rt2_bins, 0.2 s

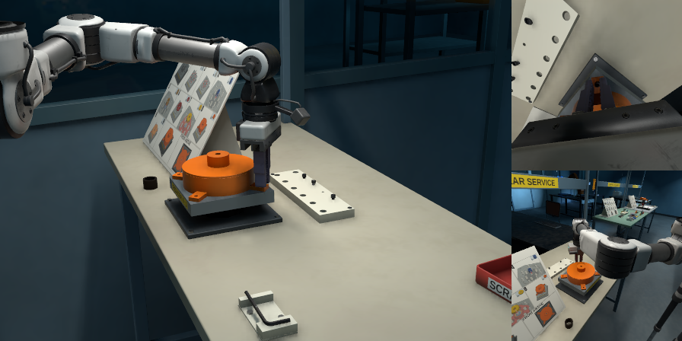R 697 79 85, 0 0 -100, -66 -75 0, 13. Base. Camera 263 -946 490, 36 87 -33, 92 -39 -3

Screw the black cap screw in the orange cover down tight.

0 128 128 128 128 128 210 226 128 128 128
